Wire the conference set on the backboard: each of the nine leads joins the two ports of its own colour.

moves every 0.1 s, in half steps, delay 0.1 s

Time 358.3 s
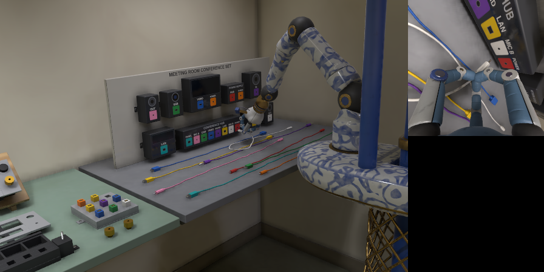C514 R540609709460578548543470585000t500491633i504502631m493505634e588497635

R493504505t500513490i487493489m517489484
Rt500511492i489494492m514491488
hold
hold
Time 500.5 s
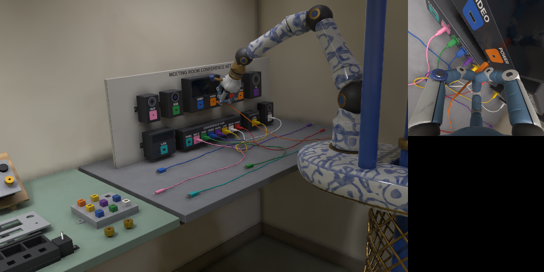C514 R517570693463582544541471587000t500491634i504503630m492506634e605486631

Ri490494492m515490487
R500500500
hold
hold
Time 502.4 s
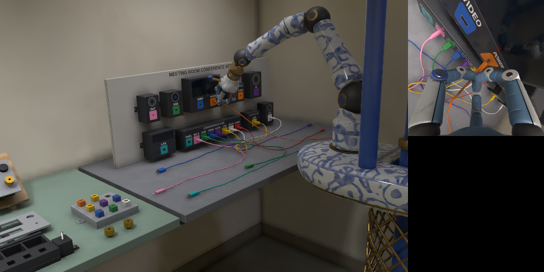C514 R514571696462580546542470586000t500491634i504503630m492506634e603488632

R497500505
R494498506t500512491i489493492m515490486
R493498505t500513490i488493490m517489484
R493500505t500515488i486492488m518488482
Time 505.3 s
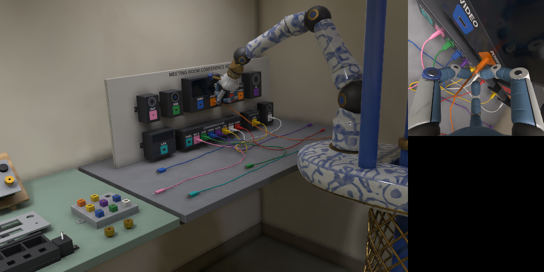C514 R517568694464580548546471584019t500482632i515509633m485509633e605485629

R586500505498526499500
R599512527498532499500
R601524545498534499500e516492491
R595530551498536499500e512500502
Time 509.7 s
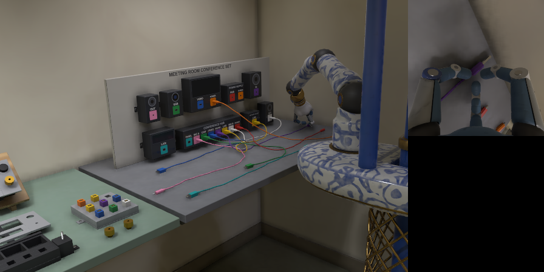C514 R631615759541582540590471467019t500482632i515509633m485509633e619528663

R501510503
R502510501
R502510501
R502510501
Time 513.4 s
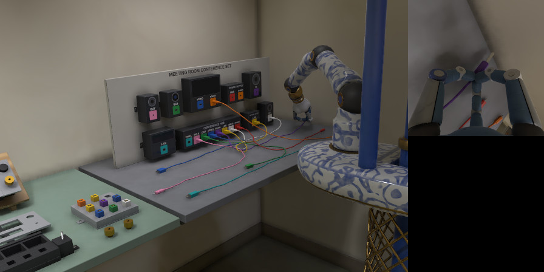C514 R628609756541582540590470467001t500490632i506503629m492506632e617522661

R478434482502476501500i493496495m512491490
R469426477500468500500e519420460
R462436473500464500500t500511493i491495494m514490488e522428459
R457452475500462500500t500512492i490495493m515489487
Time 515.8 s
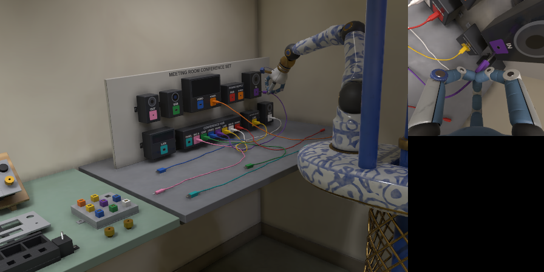C514 R576570742464580547545470584000t500491633i506503630m493507634e643503647

R500500500
hold
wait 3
R497500501
R494498503500502500500
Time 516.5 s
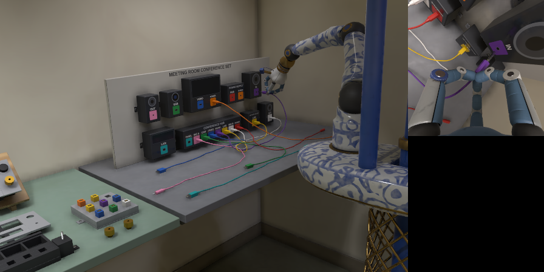C514 R575570742464580548545470584000t500491633i506503630m493507634e643503647

R490498506500504500500
R488496505500506500500
R493498505
R495500504
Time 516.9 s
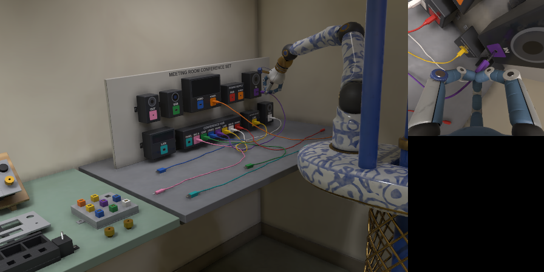C514 R573570743465580549548470583000t500491633i506503630m493507634e640502648

R499504506
R499506506
R500506504
R500504504
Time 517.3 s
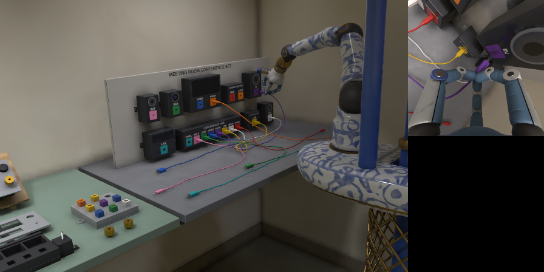C514 R573571744465580549548470583000t500491633i506503630m493507634e640504649

R497502505
R495500504
R496498503
R496498503
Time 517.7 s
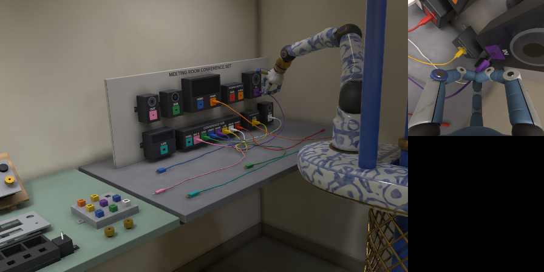C514 R573571745465580549548470583000t500491633i506503630m493507634e639504649

R496498503
hold
hold
hold
R496500503
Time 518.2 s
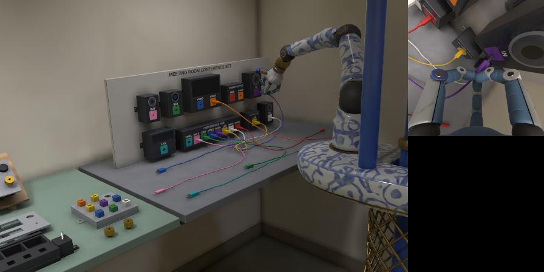C514 R572571746465580549548470583000t500491633i506503630m493507634e638505650

R494500508
R490500510
R486500513
R483500516500500500500t500512491i489494491m515488485
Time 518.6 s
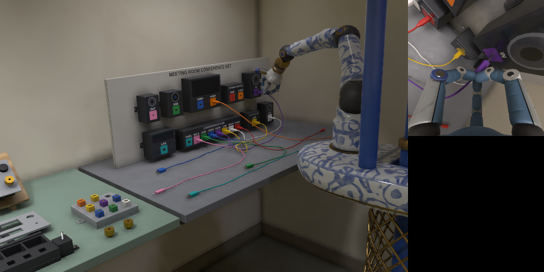C514 R571571747465580549548470583000t500491633i505503630m493507634e637506651

R482502517t500513490i488493490m517488484
R482500517t500515489i487493489m519487482e487520516
R478502520
R481504519t500515489m519487482
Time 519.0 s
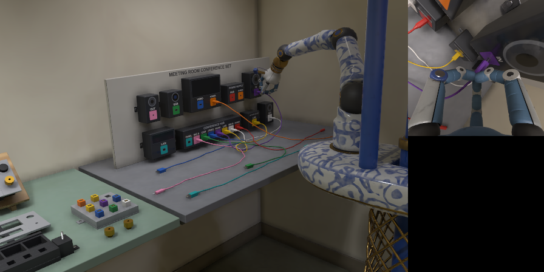C514 R569571749466580548548470583000t500491633i505503629m493506634e635509653

R484502514
R487504511
hold
hold
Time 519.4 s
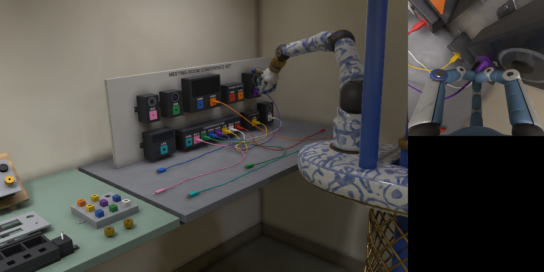C514 R568571750466580548548470583000t500491633i505503629m493506634e634510654

R496500503t500513490i489494491m517488484
R502498496t500505495i497499497m508494491
R503498495t500495498i507504502m496500497
Rt500492500i510506503m492502499
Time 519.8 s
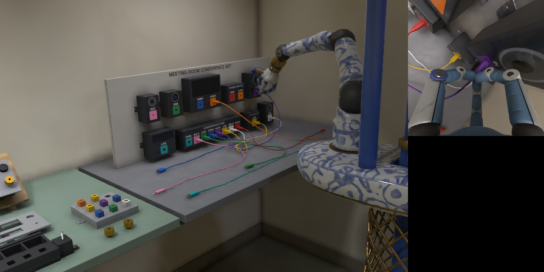C514 R568571750465580549547470583002t500490632i506503629m493507633e635508653

Rt500491500m491502499
R501498498t500494501m493503501
R510492490498504499500t500498500i504502501m497502500
R520486479500508500500i501501500
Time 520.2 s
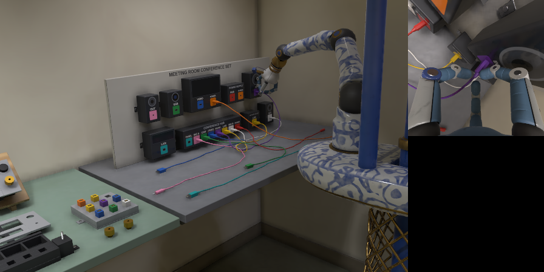C514 R569570749466580549548471582020t500482632i515508632m484509632e635507652

R536482467500516500500m501500500
R547486459500522500500
R558496458498530499500
R563508459498536499500e496444448
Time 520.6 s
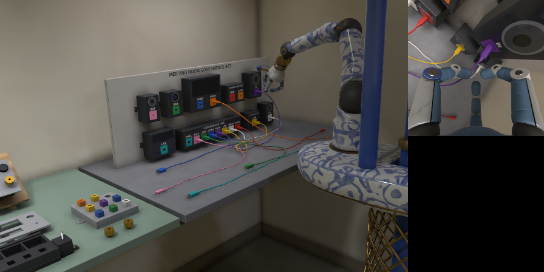C514 R579568742474580554561470574019t500482632i515509632m485509632e637496643

R563516463498538499500
R561520467498538499500
R560522468498538499500
R561524471498540499500
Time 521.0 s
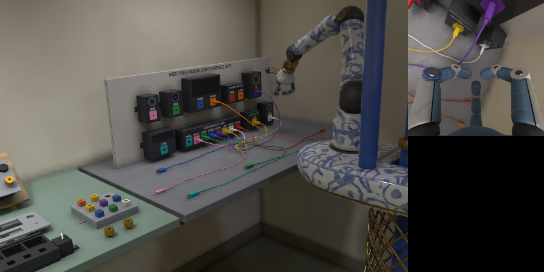C514 R592572735489581558578471555019t500482632i515509632m485509632e633487634

R561526471500540500500
R560528473500540500500
R557528474498538499500e474490489
R559528475496540498500e480496496
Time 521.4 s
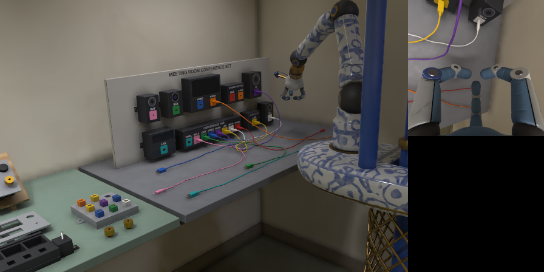C514 R605577729505581559591471531019t500482632i515509632m485509632e626482629

R559528475499540497500e480498499
R559530475499540497500
R559530475498540499500
R559530475500540500500
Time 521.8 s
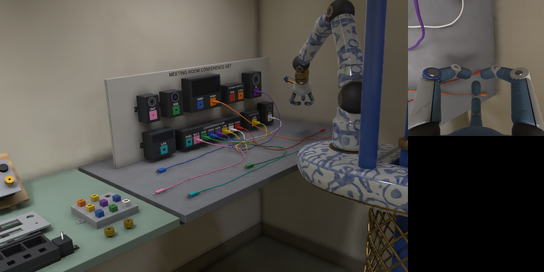C514 R618583724522581555596471504019t500482632i515509632m485509632e623482629

R559530475500540500500
R559528475498538499500
R561530476498540499500
R561530476498540499500
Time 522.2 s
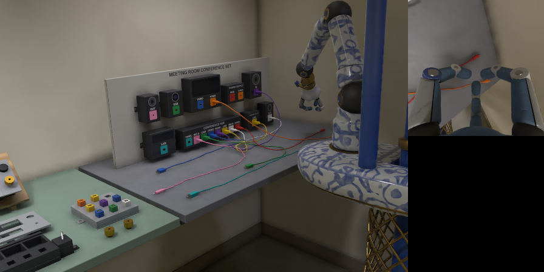C514 R631589718536581546593471477019t500482632i515509632m485509632e621484631

R558530476500540500500
R560530477500538500500
R560534477499538497500e470522523
R559536479499540497500e450526526
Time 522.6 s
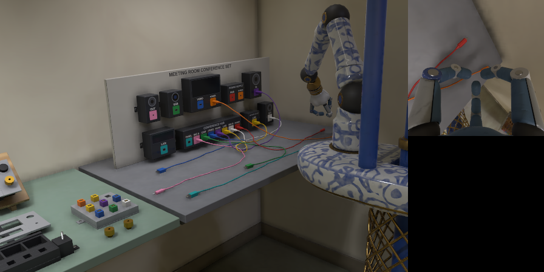C514 R644596713548581534583471453019t500482632i515509632m485509632e619487636

R555536482501540498500e448530529
R557536483500538500500e460534533
R550540488500534500500e471540534
R539542491498528499500e478542533
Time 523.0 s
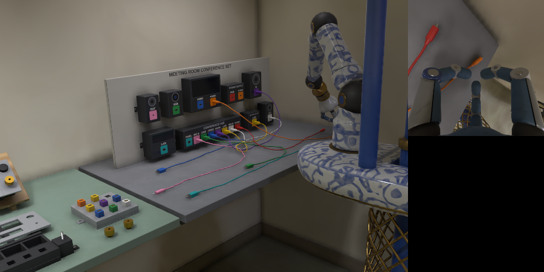C514 R655604709555581520567471432019t500482632i515509632m485509632e611494642

R529540497499522497500e483540532
R518534500500514500500e488534527
R509522500500508500500e494520515
hold
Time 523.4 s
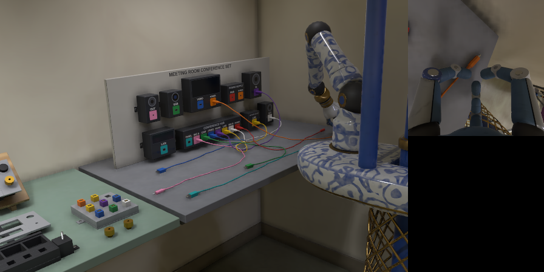C514 R660611708557581513559470425019t500482632i515509632m485509632e608501647

hold
hold
R501502503500498500500
R503504504500496500500
R504506505500494500500e490506502
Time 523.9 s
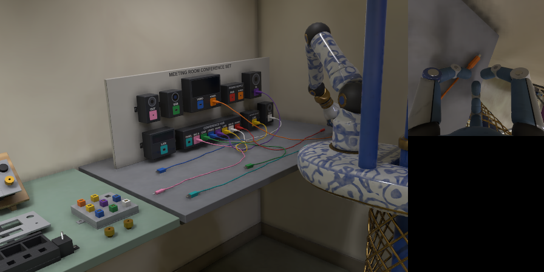C514 R660611708557581513559470425019t500482632i515509632m485509632e608502648

R504508505500492500500e486508501
R504508505500492500500e487508502
R504508505500492500500e489506503
R506508506502494501500e491506504
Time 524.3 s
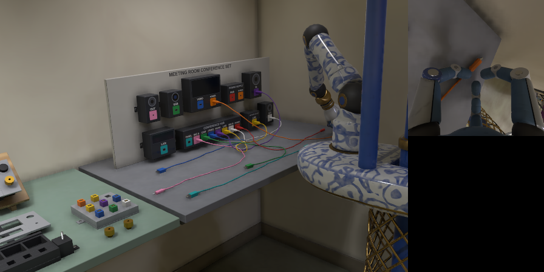C514 R661613709557581516563470428019t500482632i515509632m485509632e606503648

R504508505500494500500e491508504
R504508505500496500500e491510504
R504508505500496500500
R505510503
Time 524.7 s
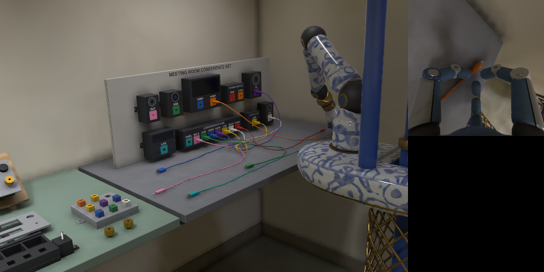C514 R662615711556581518565471430019t500482632i515509632m485509632e604505649

R504510500
R502510501e486512504
R502510501e482514504
R502510501
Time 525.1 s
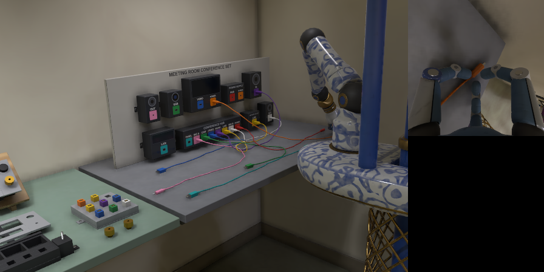C514 R662617711556581518566471431019t500482632i515509632m485509632e602507650

R502510501
R500510500
R500512500500498500500e485514503
R500500500e498500499
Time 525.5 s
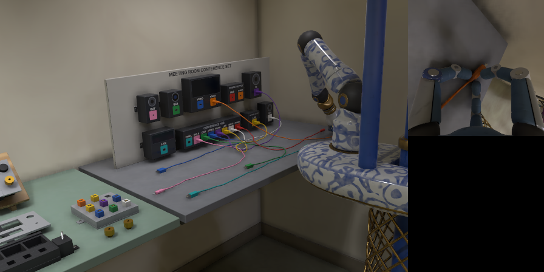C514 R663619711555581519566471431019t500483632i515509632m486509632e601509651

R501498498m499499500e504498500
Rt500499502e502500501
Rt500500501
hold
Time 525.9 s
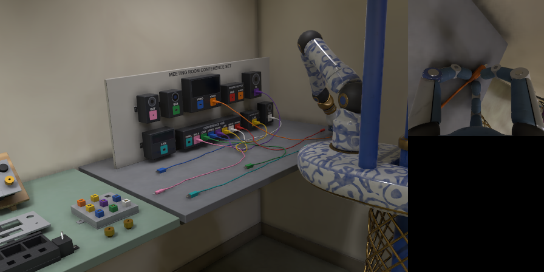C514 R663618711555581519566471431019t500482633i515509632m485509632e602508651

hold
R501502498501502498500t500505499i496498500m504498500
R501504498
R501506498t500505500
R502508501t500504500i496497500m504497500e489510503
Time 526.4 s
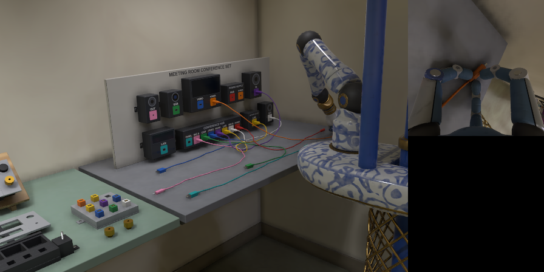C514 R663619711556581519566471431012t500487632i512507632m488508632e601509651

Rt500504500i496497500
Rt500501498i497498498m502497498
Rt500502497i496498497m503496496
Rm504496496
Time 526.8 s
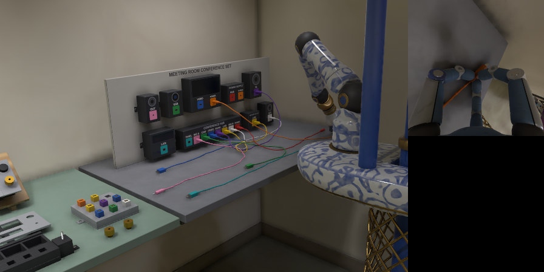C514 R663619711556581519566471430009t500488632i510506631m490507632e600510651

R502506501i498499499m503497497
R502504501
R500498500
R498490499i499500501m502497498
R495482497t500502499i499499501m503496498e488492489
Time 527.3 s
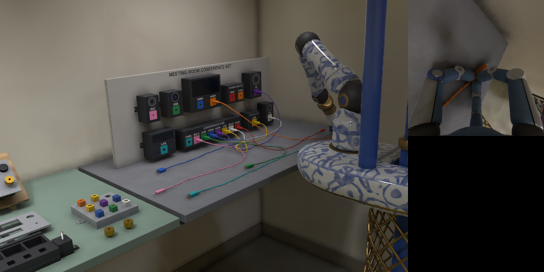C514 R663619711556581519566471431007t500488631i509505630m490507631e600509651

R490476497t500503498i498499500m504496497e482490486
R488474498t500504498i497498499m505496497e481488485
R488472496t500505498m506496496e483486484
R488476496i494497496
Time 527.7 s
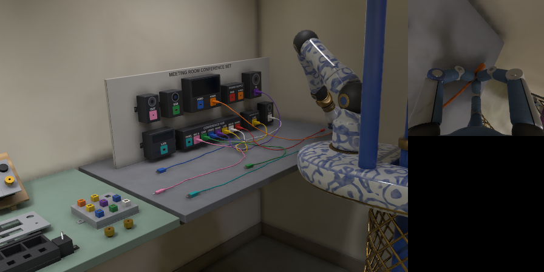C514 R661614710556581519566471431006t500489631i508505630m491506632e596507647

R492482498t500506497i494496496m508495495
R496490500t500506496i495497497m508494494
Rt500507496i495497497m509493493
Rt500508495i494497496m510493492
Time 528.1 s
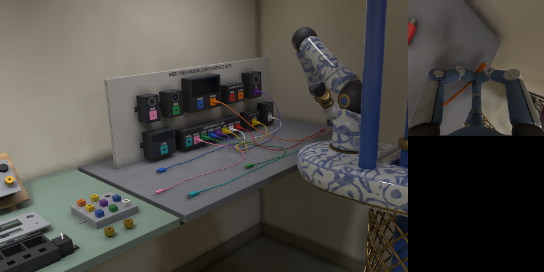C514 R659611710556581519566471431002t500490632i505503628m491506632e595505646

Ri493496496
Rt500509494m512492490
hold
R496488498500498500500i493496495
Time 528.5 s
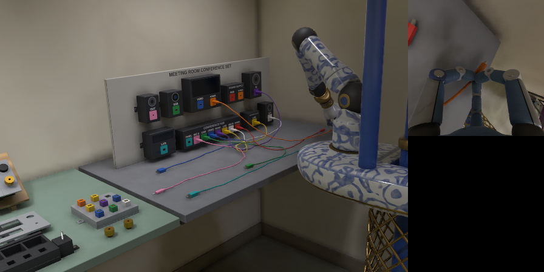C514 R659611710556581519566471431002t500490632i505503629m491507632e595505646

R488468496500492500500
R472446494501484498500
R451432494501472498500
R436436498501464498500
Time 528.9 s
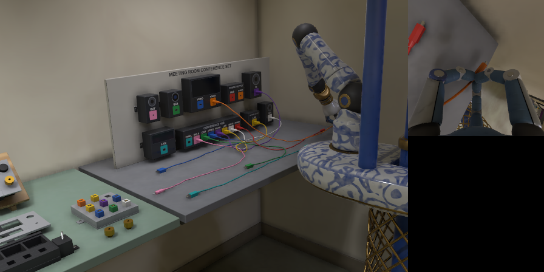C514 R655603709555580524571471436002t500490632i505503629m491507632e594497638

R427452502501460498500t500511492i491495493m514490488
R423468504499460497500t500510494i492495495m513491490
R421472503499460497500m512491490
R423474504500460500500t500511492i491494493m514490488
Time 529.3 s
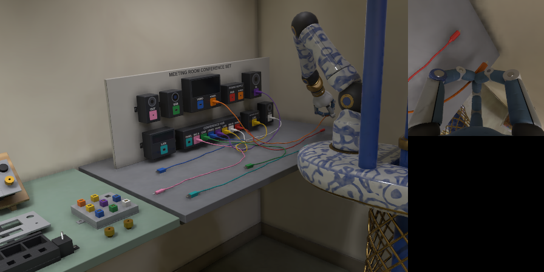C514 R640594710547580539586470459001t500491633i505503629m492507633e591489627

R424476503502460501500t500513490i489493491m516489485
R423476504500460500500t500514489i487492489m517488483
R421476503501460498500t500511493i491495494m513491489
R423476504502460501500t500511492m514490488
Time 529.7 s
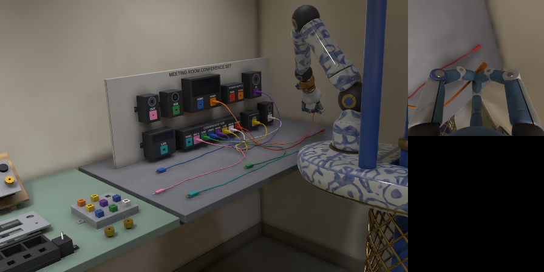C514 R623589711534579551594469485001t500491633i504503629m492507633e591484619

R423476504502460501500t500510493i492495494m513491489
R423476504500460500500t500511492i491494493m514490488
R423476504500460500500m513490488
R425476505502460501500m514490488
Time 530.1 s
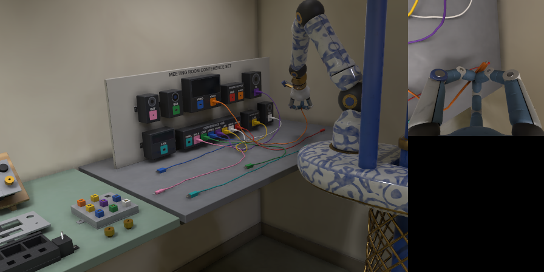C514 R607584712518579559594469512001t500491633i505503629m492507634e595480614

R425476505502460501500t500513491i489493492m516489486
R425476505502460501500t500512491i490494492m515490487
R425476505502458501500t500513490i489493491m516489485
R425476505501458503500t500514489i487492489m518488483
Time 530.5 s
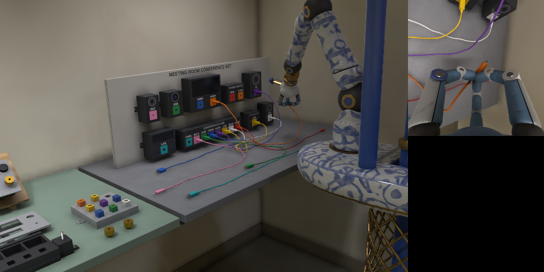C514 R590579714501578563587469538001t500491634i504503630m492507634e602477614

R425474505501460503500t500515488i486492488
R424474507501460503500
R422474506501460503500
R425476510501458503500
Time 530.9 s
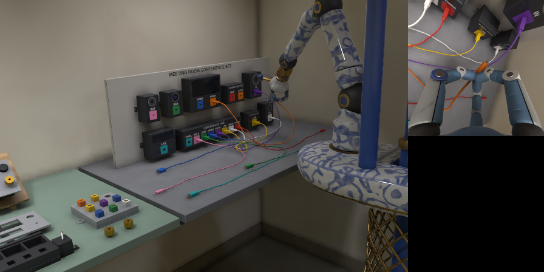C514 R574573715482577561573468561001t500491634i504503630m492507634e612477618

R423480513501458503500
R428488525501462503500
R435498538501468503500
R449506541501474503500
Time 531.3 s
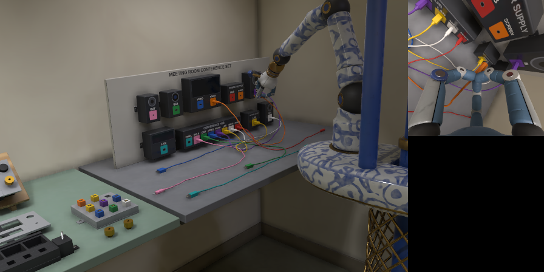C514 R558570718466577554553468578001t500491634i504503630m492507634e619482629

R462510537501482503500e521542559
R476508524499490502500e515530540
R490504510t500513490i488492491m517488485e506514519
Rt500511492i491494493m514490488
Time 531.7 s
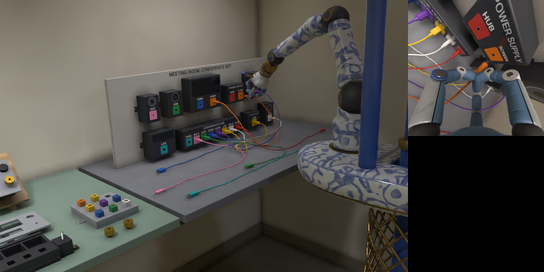C514 R551571725460577550544468584001t500491634i504503630m492507634e622488637

R500498500502500501500
hold
R500500500
hold
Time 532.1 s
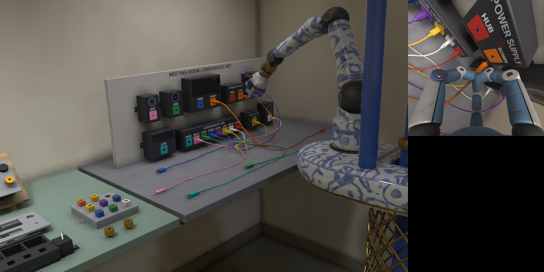C514 R550571725459576550544468584001t500491634i504503630m492507634e622488637

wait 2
R497498501502498501500
R495496504
R494496506501500503500
R492496507503500504500
